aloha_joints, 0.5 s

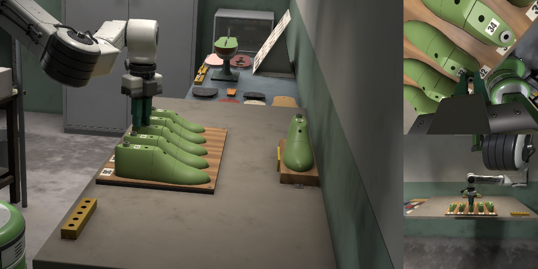R joints -7 72 -105 135 67 -93 139, 462 353 88, -1 0 -100, 9 -100 0, 15. Torso joints 475. Base. Camera 1854 -397 566, -79 53 -31, 55 84 5
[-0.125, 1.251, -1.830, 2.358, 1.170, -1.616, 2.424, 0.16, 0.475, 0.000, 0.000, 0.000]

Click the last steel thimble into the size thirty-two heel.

[-0.123, 1.253, -1.826, 2.366, 1.167, -1.620, 2.428, 0.32, 0.475, 0.000, 0.000, 0.000]
